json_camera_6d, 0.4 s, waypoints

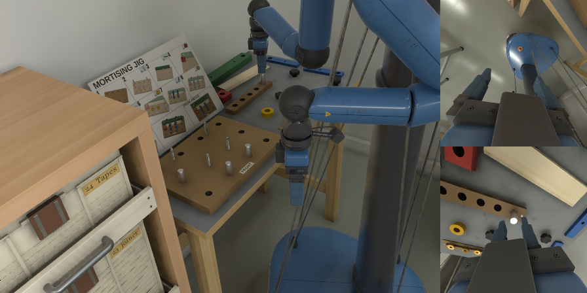R 159 -301 1599, 11 81 58, 14 -59 79, 34. L 181 92 993, 11 81 58, 15 -59 79, 94. Base. Camera 1596, -11 -81 -58
{"right": {"position": [0.159, -0.301, 1.599], "rotation": [-0.984, 0.004, 0.177, 0.140, -0.591, 0.794], "gripper": 0.034}, "left": {"position": [0.181, 0.092, 0.993], "rotation": [-0.983, 0.000, 0.181, 0.146, -0.592, 0.792], "gripper": 0.094}, "base": [0.000, 0.000, 0.000]}

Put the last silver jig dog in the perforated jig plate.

{"right": {"position": [0.164, -0.265, 1.625], "rotation": [-0.984, 0.004, 0.177, 0.140, -0.593, 0.793], "gripper": 0.034}, "left": {"position": [0.180, 0.091, 0.993], "rotation": [-0.983, 0.000, 0.181, 0.146, -0.592, 0.793], "gripper": 0.094}, "base": [0.000, 0.000, 0.000]}
